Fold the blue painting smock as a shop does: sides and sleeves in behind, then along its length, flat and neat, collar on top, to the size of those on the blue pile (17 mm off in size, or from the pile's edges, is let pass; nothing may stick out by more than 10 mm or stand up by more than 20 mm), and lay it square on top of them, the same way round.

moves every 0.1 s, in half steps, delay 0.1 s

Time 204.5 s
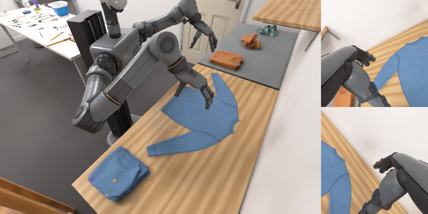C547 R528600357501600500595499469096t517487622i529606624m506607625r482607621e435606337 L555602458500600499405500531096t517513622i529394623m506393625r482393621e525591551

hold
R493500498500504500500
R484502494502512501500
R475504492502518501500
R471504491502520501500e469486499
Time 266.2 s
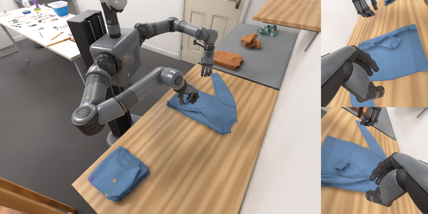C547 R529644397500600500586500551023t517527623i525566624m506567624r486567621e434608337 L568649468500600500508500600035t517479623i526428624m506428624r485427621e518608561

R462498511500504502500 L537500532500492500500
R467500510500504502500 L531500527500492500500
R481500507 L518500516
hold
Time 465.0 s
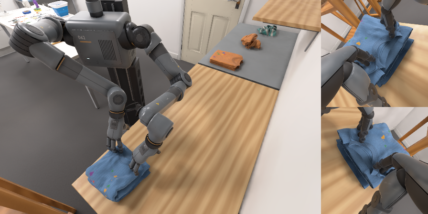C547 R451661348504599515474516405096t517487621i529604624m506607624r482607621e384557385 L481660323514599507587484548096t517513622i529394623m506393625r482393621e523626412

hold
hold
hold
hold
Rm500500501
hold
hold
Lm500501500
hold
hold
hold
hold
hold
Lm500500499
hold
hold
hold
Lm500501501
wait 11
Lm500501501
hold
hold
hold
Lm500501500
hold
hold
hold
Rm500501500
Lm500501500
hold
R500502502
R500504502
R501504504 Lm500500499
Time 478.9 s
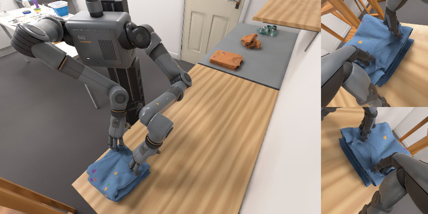C547 R453661350504599515474515405096t517487621i528596625m506607625r482607621e385557385 L481660324514599507587484548096t517513622i529394623m506393625r482393621e523626412

hold
hold
hold
Ri500499500
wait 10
Ri500498500
hold
Ri500497501
Ri500498501
hold
hold
hold
hold
Ri500499500
hold
Ri500500499
Ri500500499
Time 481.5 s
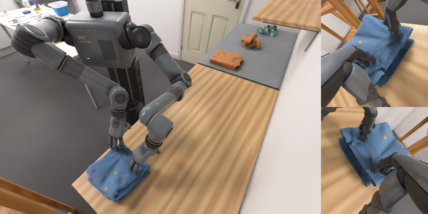C547 R453661350504599515474515405096t517487621i528596626m506607625r482607621e385557385 L481660324514599507587484548096t517513622i529394623m506393625r482393621e523626412

Ri500499500
Ri500497501
Ri500496502
hold
Ri500498500
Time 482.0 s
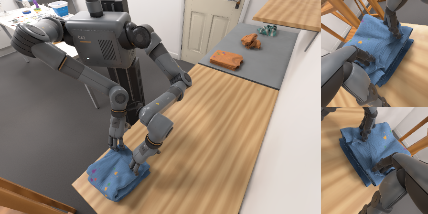C547 R453661350504599515474515405096t517487621i528595626m506607625r482607621e385557385 L481660324514599507587484548096t517513622i529394623m506393625r482393621e523626412

Ri500499500
Ri500500499
Ri500501500
hold
Ri500499500
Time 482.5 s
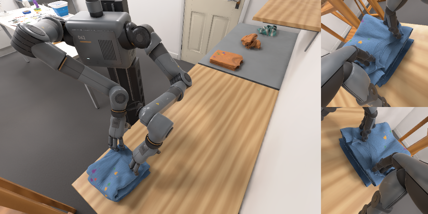C547 R453661350504599515474515405096t517487621i528597626m506607625r482607621e385557385 L481660324514599507587484548096t517513622i529394623m506393625r482393621e523626412

Ri500499500
hold
Lm500501500
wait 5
Ri500498500
hold
Ri500498501
hold
Ri500497501
Ri500498500
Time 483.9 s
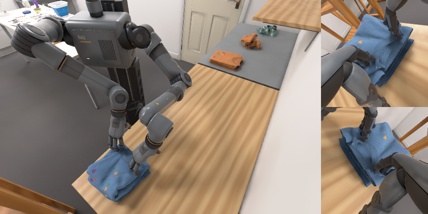C547 R453661350504599515474515405096t517487621i528595626m506607625r482607621e385557385 L481660324514599507587484548096t517513622i529394623m506393624r482393621e523626412

Ri500499500
Ri500500499
Ri500501500
Lm500500501
Ri500498501 Lm500500501
Ri500499500 Lm500501500
Lm500500499
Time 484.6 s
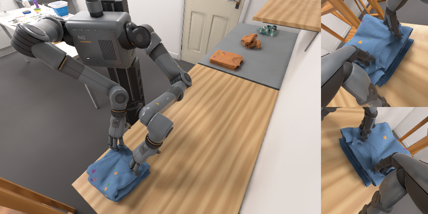C547 R453661350504599515474515405096t517487621i528596626m506607625r482607621e385557385 L481660324514599507587484548096t517513622i529394623m506393624r482393621e523626412

hold
hold
hold
hold
Lm500501501
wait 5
Ri500499500 Lm500501500
hold
hold
Ri500498501
Ri500497501
Ri500498501
hold
Ri500499500
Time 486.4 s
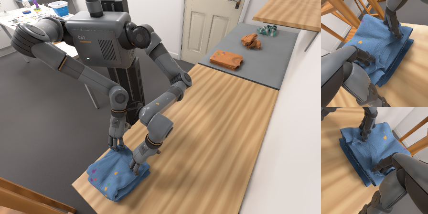C547 R453661350504599515474515405096t517487621i528596626m506607625r482607621e385557385 L481660324514599507587484548096t517513622i529394623m506393625r482393621e523626412

hold
Ri500501500
Ri500501500
hold
Ri500501499
Ri500502499
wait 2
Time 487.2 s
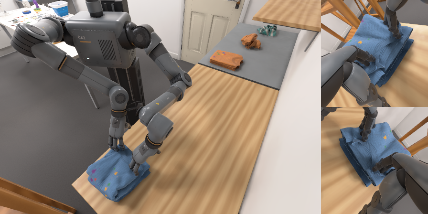C547 R453661350504599515474515405096t517487621i528597625m506607625r482607621e385557385 L481660324514599507587484548096t517513622i529394623m506393625r482393621e523626412

Lm500500499
hold
Ri500499500
hold
Lm500500501
Ri500498501
Ri500497501 Lm500501501
hold
Rm500498501
hold
Ri500499500
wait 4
Rm500499500
Ri500498501
hold
hold
hold
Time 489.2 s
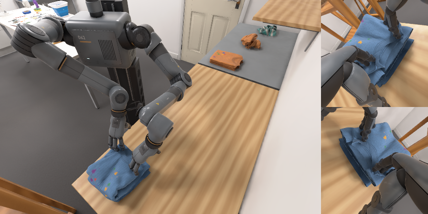C547 R453661350504599515474515405096t517487621i528596626m506607625r482607621e385557385 L481660324514599507587484548096t517513622i529394623m506393625r482393621e523626412

Ri500499500
Ri500500499
Ri500501499
hold
Ri500499501
Ri500499501
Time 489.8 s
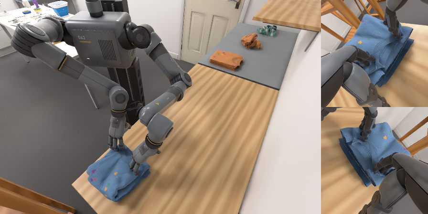C547 R453661350504599515474515405096t517487621i528597625m506607625r482607621e385557385 L481660324514599507587484548096t517513622i529394623m506393625r482393621e523626412

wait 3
Ri500501500
Ri500501499
Ri500502499m500498500
hold
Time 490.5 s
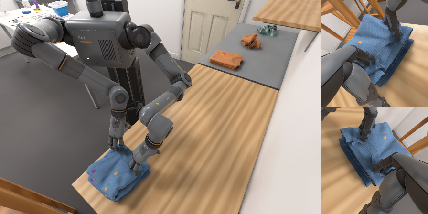C547 R453661350504599515474515405096t517487621i528597626m506607625r482607621e385557385 L481660324514599507587484548096t517513622i529394623m506393625r482393621e523626412

Lm500501500
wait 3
Ri500499500
hold
R500494500 L500494500
R500484500i500498501 L500484500
R500476500i500497501 L500478500
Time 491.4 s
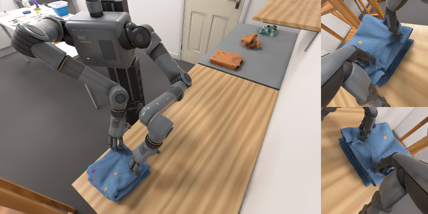C547 R453660351504599515474516405096t517487621i528598625m506606624r482607621e385556386 L481659323514599507587484548096t517513622i529394623m506393625r482393621e524626411

R500474500i500503500m500501500 L500478502
R500476500i501508498 L500478500m500499500
R498476499i501508498 L500478500
R491474490i500505498 L492476494
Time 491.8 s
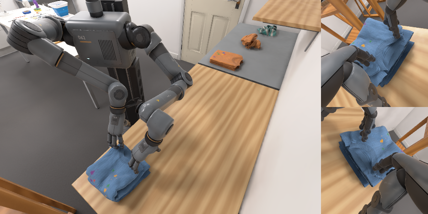C547 R453655351504599515474516405096t517487621i529602625m506607625r482607621e383553386 L481654323514599507586484548096t517513622i529394623m506393625r482393621e524624410

R483470479502498500500 L484470485501502498500
R473466472504498499500e470476503 L476462479
R467462467504498499500e466474504 L473456474501502496500
R464456463504498499500e462478503 L472452470503504495500
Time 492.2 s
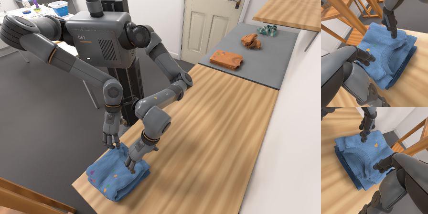C547 R448648346504598517475517405096t517487621i529603625m506607625r482607621e377549386 L477647320515598508587483547096t517513622i529394623m506393625r482393621e522621403

R464452461504496499500e464478505 L470450468503504495500
R465450459506496499500 L469448466502504493500
R467446457510496498500 L469446464504504491500
R465446455512494497500 L468444462504504491500
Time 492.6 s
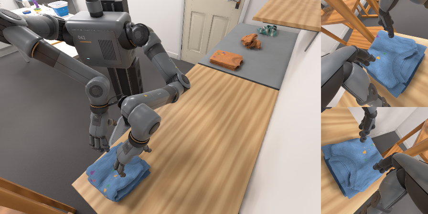C547 R442638338505598520478521405096t517487621i529603625m506607625r482607621e370545387 L472637314520598510587478544096t517513622i529394623m506393625r482393621e517616393

R464448453512494497500 L468446460504506491500
R466446455512494499500 L469448458503506489500
R469448458512494499500 L470450460503504489500
R472452459510496498500 L472452461504504491500
